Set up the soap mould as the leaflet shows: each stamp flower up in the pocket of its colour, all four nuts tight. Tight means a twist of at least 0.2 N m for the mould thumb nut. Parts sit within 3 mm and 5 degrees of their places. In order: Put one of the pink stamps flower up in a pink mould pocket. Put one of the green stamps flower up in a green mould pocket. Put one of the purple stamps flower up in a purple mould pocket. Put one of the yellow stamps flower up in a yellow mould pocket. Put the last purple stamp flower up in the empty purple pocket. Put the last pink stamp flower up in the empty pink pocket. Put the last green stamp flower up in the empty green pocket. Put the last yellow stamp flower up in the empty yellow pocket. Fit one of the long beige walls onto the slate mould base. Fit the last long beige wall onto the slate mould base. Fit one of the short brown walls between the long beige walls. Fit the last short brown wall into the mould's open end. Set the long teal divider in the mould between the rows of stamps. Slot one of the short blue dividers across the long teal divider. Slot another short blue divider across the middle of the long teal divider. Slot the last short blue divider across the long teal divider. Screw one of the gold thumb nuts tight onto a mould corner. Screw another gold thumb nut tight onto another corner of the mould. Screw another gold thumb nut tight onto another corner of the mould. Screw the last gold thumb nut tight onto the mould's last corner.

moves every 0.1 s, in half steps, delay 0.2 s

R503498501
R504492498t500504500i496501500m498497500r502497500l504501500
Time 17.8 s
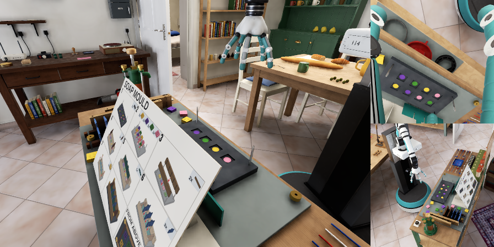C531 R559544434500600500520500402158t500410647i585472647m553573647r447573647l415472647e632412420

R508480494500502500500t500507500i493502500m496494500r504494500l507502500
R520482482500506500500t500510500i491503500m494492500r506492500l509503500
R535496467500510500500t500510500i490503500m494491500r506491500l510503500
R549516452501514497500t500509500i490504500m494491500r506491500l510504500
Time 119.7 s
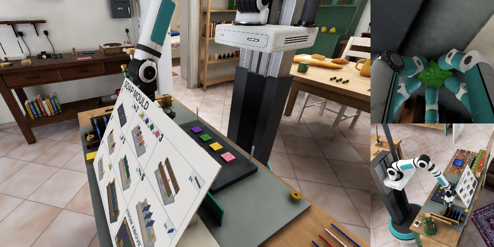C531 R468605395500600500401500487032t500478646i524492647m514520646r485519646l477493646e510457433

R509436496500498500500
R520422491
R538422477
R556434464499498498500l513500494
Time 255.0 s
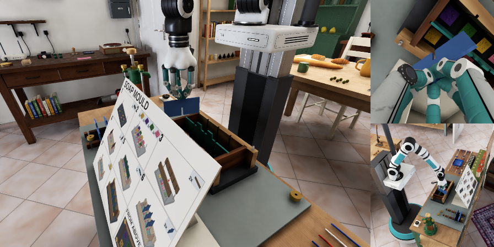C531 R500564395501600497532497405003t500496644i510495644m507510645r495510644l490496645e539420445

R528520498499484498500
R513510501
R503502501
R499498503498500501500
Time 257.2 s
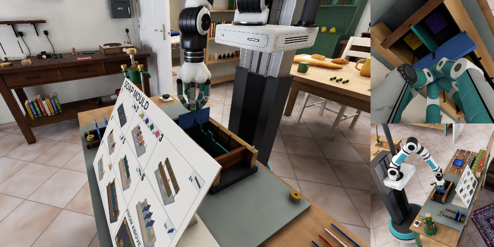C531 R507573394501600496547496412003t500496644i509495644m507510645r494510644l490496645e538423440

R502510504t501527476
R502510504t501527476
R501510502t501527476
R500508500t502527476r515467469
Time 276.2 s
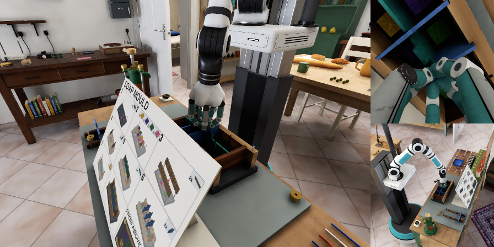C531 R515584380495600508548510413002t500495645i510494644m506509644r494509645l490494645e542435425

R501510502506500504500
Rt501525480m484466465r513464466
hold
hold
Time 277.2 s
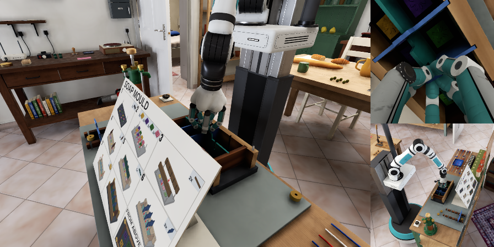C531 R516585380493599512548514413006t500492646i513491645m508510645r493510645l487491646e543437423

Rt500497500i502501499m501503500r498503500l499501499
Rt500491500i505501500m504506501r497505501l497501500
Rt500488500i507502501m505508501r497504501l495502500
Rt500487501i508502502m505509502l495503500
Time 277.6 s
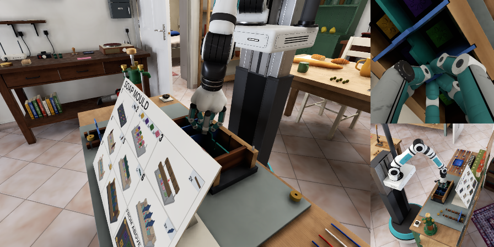C531 R516585380493599512548514414012t500489644i515489645m510512645r491513645l485491646e543437422

Rt500487502i508503502m504508502r499501501l495504500
Rt500488504i506506502m501503502l499502501
Rt500492504i502505500m498497501r499500501l501501501
Rt500493504i500502500
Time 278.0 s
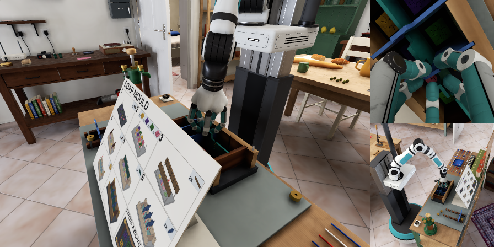C531 R516585379493599512548514414024t500483643i523491647m514520647r490515646l480495646e543437422

Rt500497502i494502497m497495497r503496498l505501497
Rt500509496i478507488m488483488r512483488l521506487
R499500507t500514492i471509482m484478482r517477481l528508481
R500488504t500507496i480505488m490487489r509487489l519505488
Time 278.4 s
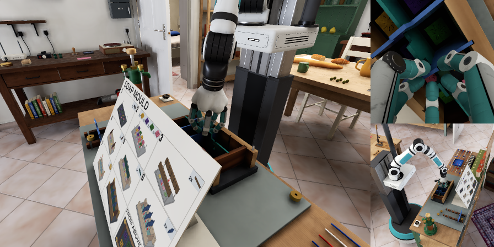C531 R516585379493599512548514414015t500484643i521494646m510513644r492511644l483496645e543437422

R499470503t500491502i497498497m504508502r495508502l501497497
R499450507t500481505i510493501m513521507r485521506l487492501
R494434511500502500500t500479505i513492502m514522508r485522507l484491502
R481426531498512501500i514492503l483491503
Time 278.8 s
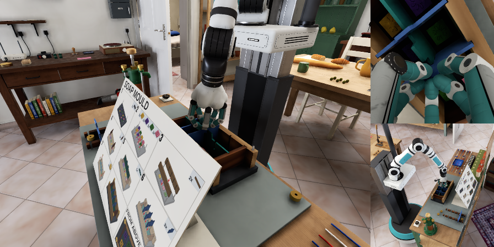C531 R516578380493599512548514413026t500476645i523494645m512516643r489515643l479494644e544433426

R465426549496524502500t500494501i507497501l491497501
R448438565496532502500t500499500i502500500l498499500
R435452575496538502500i499501500l501501500
R423466578495540502500
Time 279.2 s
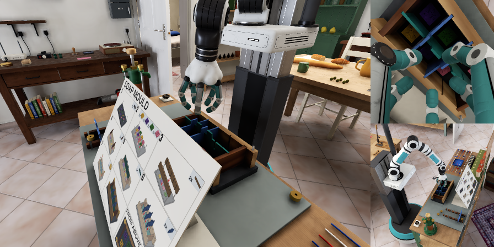C531 R508565389494599510534512407051t500466647i533489647m520527646r481526647l467489646e544422438

R415478575495542502500
R409488567495544502500
R405494558496546502500
R399500548496546502500
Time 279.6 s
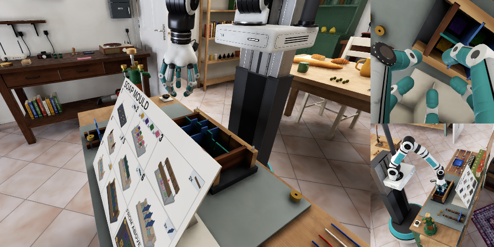C531 R490559405495600507502507400051t500466646i532490647m520527646r481527647l468489647e537419449

R396504538495546502500
R393508526495546502500
R394512517496546502500
R392516504496546502500
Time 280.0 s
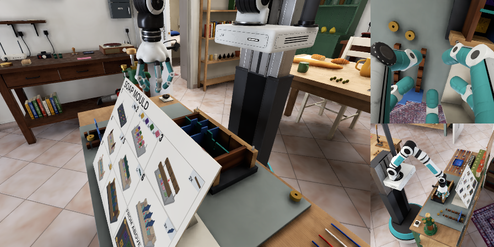C531 R467561413497600505467504406051t500466646i532490647m520527646r481527647l468489647e525424452

R392518494496544502500
R392522483496544500500
R395524475496544500500
R399530466496540502500
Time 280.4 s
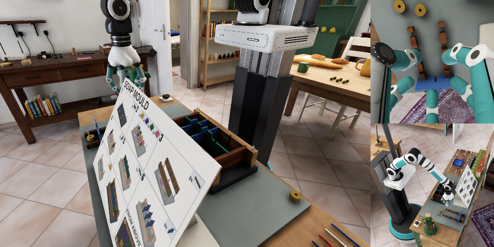C531 R440566411500600503434502425051t500466646i532490647m520527646r481527647l468489647e511437450

R406536461496538502500
R424542462496534500500
R441544467496528502500
R464542479496516502500
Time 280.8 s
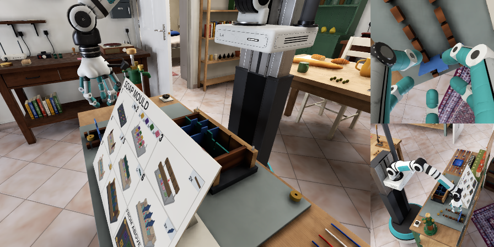C531 R423573403501600501417501444051t500466646i532490647m520527646r481527647l468490647e500459446

R484534488498506501500
R494518496499502503500
R500506500
hold
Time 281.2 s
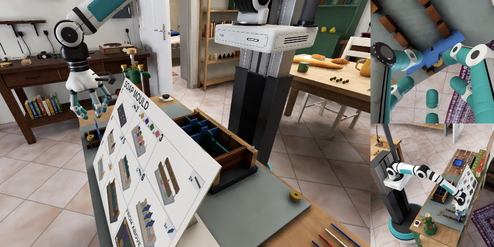C531 R417581400501600500413501451051t500466646i532490647m520527646r481527647l468490647e496471444

hold
R501510502t500501500i498501500m499499500r501499500l501500500
R501522502t500504500i495502500m497496500r503496500l505502500
R501532502t500504500
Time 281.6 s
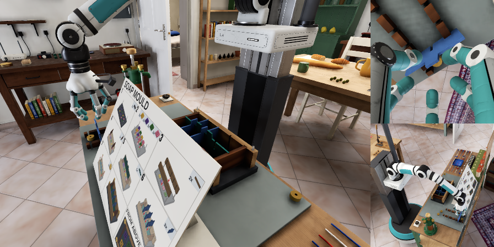C531 R417582400500600500413500451051t500466646i532490647m520527647r481527647l468490647e496472444

R501532502t500504500i495502500m497496500r503496500l505502500
R502526504t500504500i495502500m497496500r503496500l505502500
R501514502t500504500i495502500m497496500r503496500l505501500
R501506502t500504500i495501500m497496500r503495500l505501500
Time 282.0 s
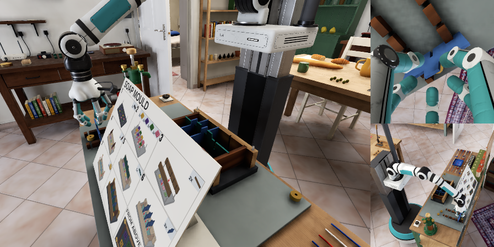C531 R417589400500600500413500451040t500471646i526492647m516522647r484522647l473492647e495477444

Rt500504500i494501500m497496500r503495500l505501500
Rt500504500i494501500m497496500r503495500l505502500
Rt500504500i494502500m497496500r504495500l505502500
Rt500504501i494502500m497496500r504495500l505502500
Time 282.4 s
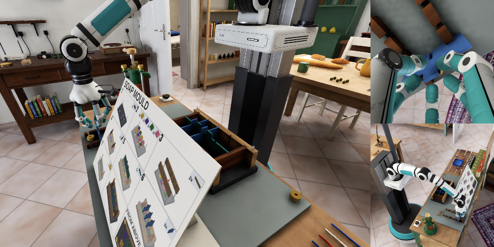C531 R417590399500600500413500451029t500476646i520493647m513518647r487517647l479493647e495478444

Rt500504501i494502500m497496500r504495500l505502500
Rt500505500i494502499m497496500r504495499l505502500
Rt500506499i498501499m497495499r501499499l506502499
Rt500506500m496495500l501500499
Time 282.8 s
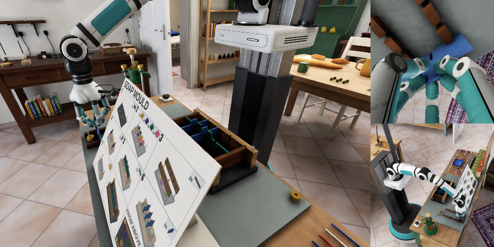C531 R417590399500600500413500451019t500481647i515495648m510514647r491513648l483495648e495478444

Rt500505500m499499500r500499499
Rt500505500m500500499
Rt500506499
Rt500505500
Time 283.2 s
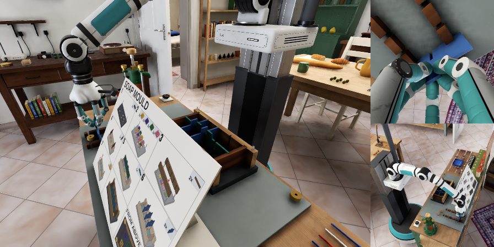C531 R417590399500600500413500451013t500489647i515494647m509513647r491513647l484494647e495478444

Rt500505500
Rt500505500
Rt500507495i488505493m493490494r507489493l511505494
Rt500517487i473509481m484477482r516477481l526509482
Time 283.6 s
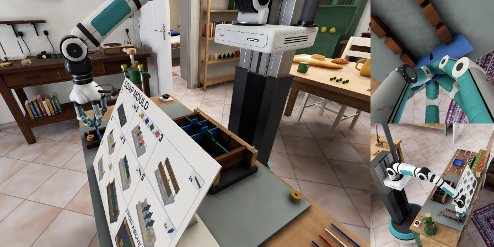C531 R417590400500600500413500451010t500494647i515495647m509513647r491513647l484494647e495478444

Rt500526476i462513465m477468466r523467465l537513467
R502494504t500527476i462514463m478467464r524467463l536514465
R502480504t500525478i464513464m479468465
R501462502r522467464l533513467
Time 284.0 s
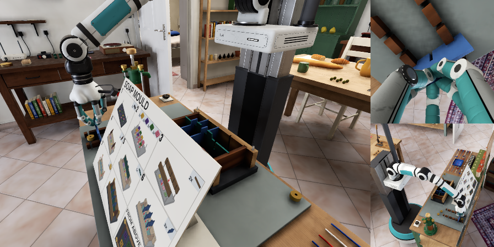C531 R417590400500600500413500451003t500496644i510496644m506511645r494511645l490495644e495477444

R503440503
R509420505
R520406511500506500500
R534404518500514500500
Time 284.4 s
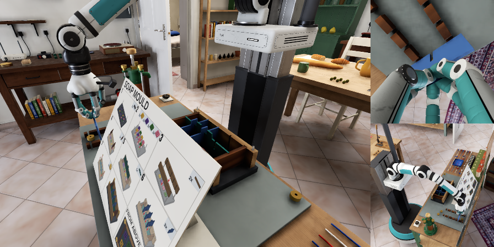C531 R418575400500600500413500451003t500496644i509496644m506511645r494510645l490495644e497467445

R552412523502520499500
R567424527501524497500
R576438527501528497500
R581450525502532499500t500524479m480467465r521467464
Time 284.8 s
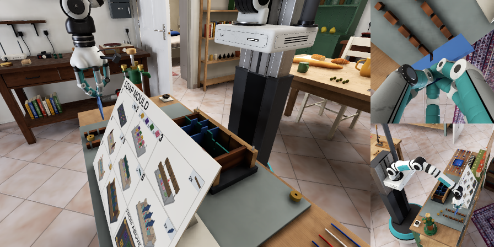C531 R428559404500600500407500463003t500496644i509496644m506511645r494510645l490495644e506446449

R589464522502532499500
R591472518500532500500
R593478511500534500500
R595484506502534499500
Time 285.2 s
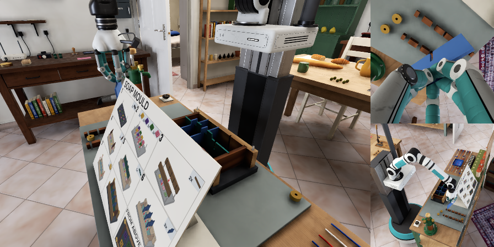C531 R450550409499600500401499490003t500496644i509495644m506510645r494510645l490495644e518429453

R594490499502534499500
R592494494500536500500
R591498488500536500500
R590500481500536500500t500524480m481467465r520466464
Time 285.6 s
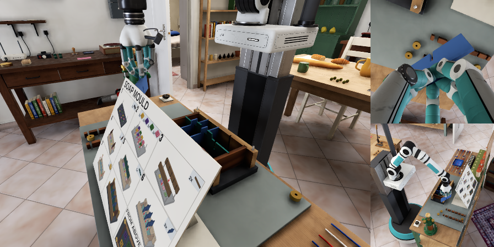C531 R468549408499600501401498513003t500496644i509495644m506510645r494510645l490495644e530419455

R587502474500536500500
R585506469500536500500
R584508462500536500500
R581510457500534500500
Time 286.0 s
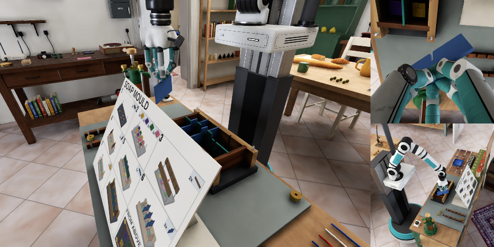C531 R487549402498600502408497540003t500496644i509495644m506510645r494510645l490495644e539416453

R576512450500534500500
R573514448500534500500
R570516442500534500500
R567520439498534501500
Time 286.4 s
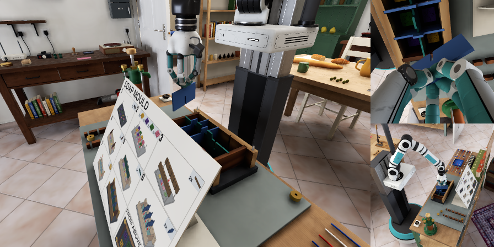C531 R506553389498600504424496565003t500496644i509495644m506510645r494510645l490495644e545416447

R563524435498532501500
R558530434498532501500m482466465r519466464
R547536439498530501500
R536540449498526501500
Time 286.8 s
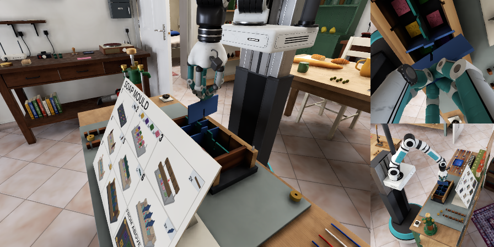C531 R519560374498600504442495581003t500496644i509495644m506510645r493510645l490495644e549421437

R525540467499516498500
R512534484
R505518496
R501502502498500501500
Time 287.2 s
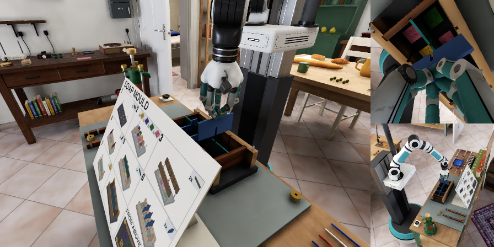C531 R523567368499600505450495587003t500496644i509495644m506510645r493510645l490495644e549428428

hold
hold
R502502499
R501508497500498500500
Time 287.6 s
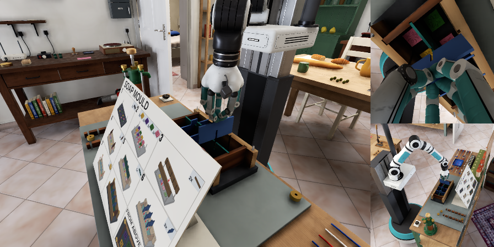C531 R524568367498600504451496587003t500496644i509495644m506510645r493510645l490495644e549428428

R502508499
R501506502
R502504504
R502506504t499523481m483466465r518465464
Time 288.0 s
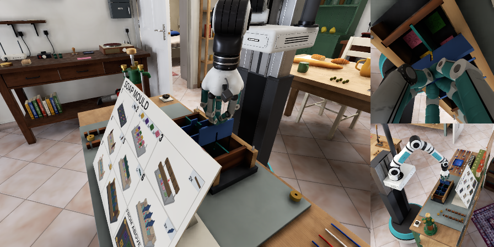C531 R524570367498600504450496586003t500496644i509495644m506510645r493510645l490495644e549430427

R501508502
R499508503
R499504503
hold
